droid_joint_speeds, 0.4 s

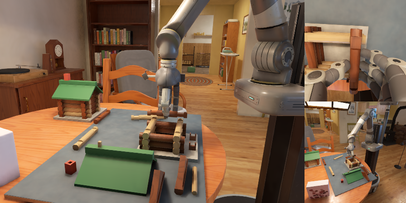R joints -24 18 -27 130 4 40 80, 458 -4 134, 0 0 -100, -25 -97 0, 18, tips 0 -23 175, 30 19 178, 0 19 178, -30 19 178. Torso joints 730. Base. Camera 566 832 404, -6 -96 -27, -100 5 2

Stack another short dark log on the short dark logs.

[0.00, 0.01, 0.00, 0.00, 0.01, -0.02, 0.01, 0.98, 0.000, 0.000, 0.000, 0.000, 0.000, 0.000, 0.000, 0.000, 0.000, 0.000, 0.000, 0.000, 0.000, 0.000, 0.000, 0.000]
